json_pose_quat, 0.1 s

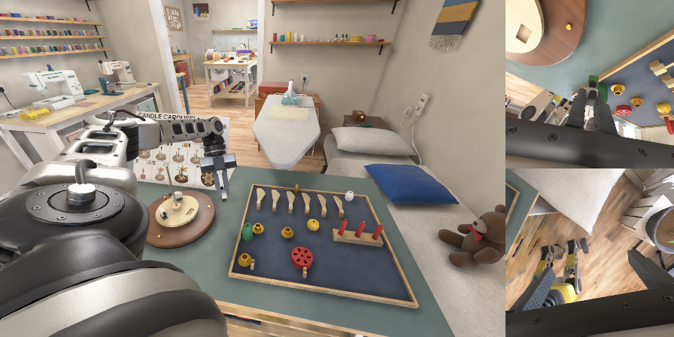R 300 -320 454, 0 0 -100, 0 -100 0, 110. L 338 501 117, -19 -50 -84, 93 -36 0, 13. Base. Head 50 34. Camera 97 68 538, 53 63 -56, 77 -64 0
{"right": {"position": [0.300, -0.320, 0.454], "rotation": [0.000, -1.000, 0.000, 0.000], "gripper": 0.110}, "left": {"position": [0.338, 0.501, 0.117], "rotation": [0.159, 0.792, 0.542, -0.231], "gripper": 0.013}, "base": [0.000, 0.000, 0.000], "head": [0.871, 0.593]}

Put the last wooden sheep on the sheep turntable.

{"left": {"position": [0.313, 0.521, 0.119], "rotation": [0.140, 0.834, 0.475, -0.243], "gripper": 0.000}}
